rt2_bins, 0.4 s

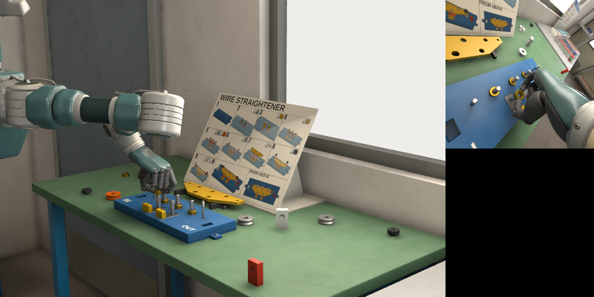R 371 -272 65, 0 0 -100, 36 -93 0, 9, tips 18 29 106, 18 64 108, 6 44 65, -10 42 58, -21 41 53. Base. Camera -767 -1571 602, 71 66 -23, 68 -74 -2

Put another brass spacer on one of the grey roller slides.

0 128 128 111 128 128 128 238 128 128 128 128 128 128 128 128 128 128 128 128 128 128 128 128 128 128
